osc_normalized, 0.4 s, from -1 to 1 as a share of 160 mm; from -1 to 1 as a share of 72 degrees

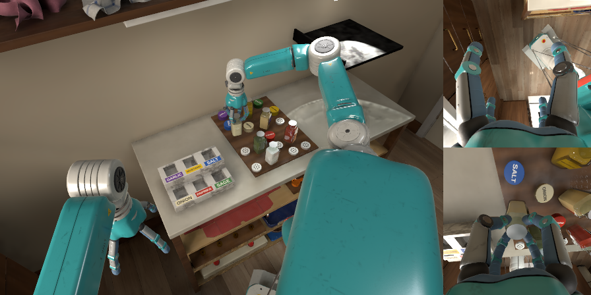R 439 -506 892, 0 0 -100, -100 7 0, 28, tips 0 -21 123, 20 0 122, 0 20 123, -21 0 123. L 445 126 1088, 0 0 -100, 0 -100 0, 126, tips 0 73 123, 73 0 123, 0 -73 123, -73 0 123. Base. Camera 153 285 1659, 28 -60 -75, -93 -36 -5

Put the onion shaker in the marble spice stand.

[0.142, 0.478, 0.235, -0.001, 0.000, -0.241, 0.79, 0.000, 0.034, -0.031, -0.040, 0.000, -0.046, 0.000, -0.047, -0.049, 0.046, 0.000, -0.051, 0.000, 0.000, 0.000, 0.000, 0.000, 0.000, -1.00, 0.000, 0.000, 0.000, 0.000, 0.000, 0.000, 0.000, 0.000, 0.000, 0.000, 0.000, 0.000, 0.000, 0.000, 0.000]
